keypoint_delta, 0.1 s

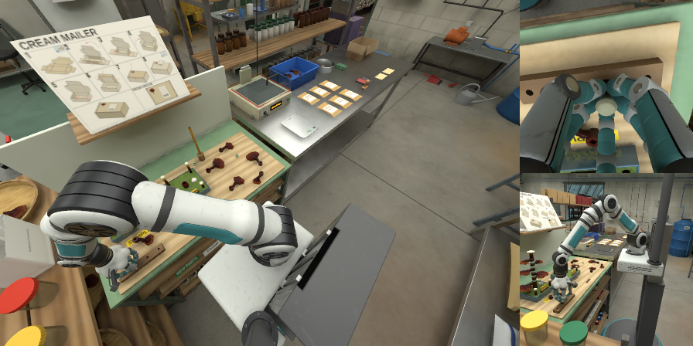R -522 791 109, 0 100 0, -94 0 34, 9, tips 0 -14 146, 13 -4 147, 7 10 146, -6 9 148, -11 -3 147. Base. Camera 856, 0 81 58, 100 0 0

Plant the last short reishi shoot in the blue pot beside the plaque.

R503479505491500503507500497t500516491i476508484m487482485r515479483l523508484 B500500500
